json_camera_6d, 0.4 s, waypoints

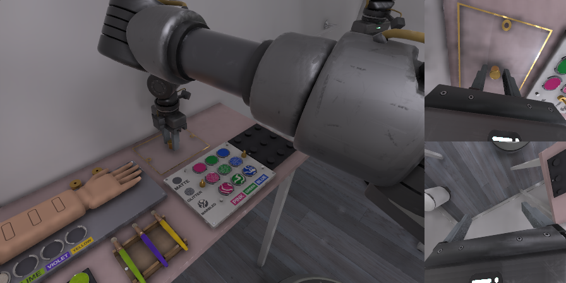R 465 -258 800, -2 78 63, -89 27 -37, 110. L -129 4 783, -2 78 63, 69 47 -55, 34. Base. Camera 521, 2 -78 -63
{"right": {"position": [0.465, -0.258, 0.800], "rotation": [0.453, 0.568, -0.687, -0.891, 0.269, -0.365], "gripper": 0.110}, "left": {"position": [-0.129, 0.004, 0.783], "rotation": [0.721, -0.422, 0.550, 0.693, 0.466, -0.550], "gripper": 0.034}, "base": [0.000, 0.000, 0.000]}

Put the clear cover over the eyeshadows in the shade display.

{"right": {"position": [0.465, -0.258, 0.800], "rotation": [0.453, 0.568, -0.687, -0.891, 0.269, -0.365], "gripper": 0.110}, "left": {"position": [-0.129, 0.001, 0.780], "rotation": [0.721, -0.422, 0.550, 0.693, 0.466, -0.551], "gripper": 0.014}, "base": [0.000, 0.000, 0.000]}
